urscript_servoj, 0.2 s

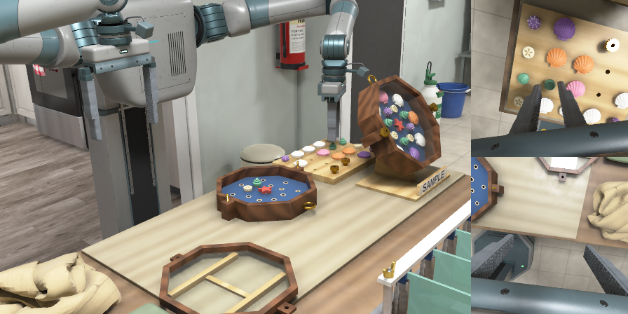R joints 112 69 -93 122 -74 101 -126, 463 -380 266, 0 0 -100, 0 -100 0, 128. L joints 106 55 -120 121 -91 70 -94, 506 305 72, 0 0 -100, 38 -92 0, 30. Torso joints 653. Base. Camera 1359 -962 566, -66 66 -34, 72 69 -5
servoj([1.9549, 1.2047, -1.6244, 2.1274, -1.2920, 1.7553, -2.1964]) # right
rq_move(0) # right
servoj([1.8451, 0.9670, -2.1007, 2.1138, -1.5955, 1.2284, -1.6362]) # left
rq_move(194) # left
set_torso([0.653])
set_base([0.000, 0.000, 0.0000])

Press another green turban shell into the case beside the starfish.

servoj([1.8427, 0.9628, -2.1002, 2.1110, -1.5960, 1.2268, -1.6341]) # left
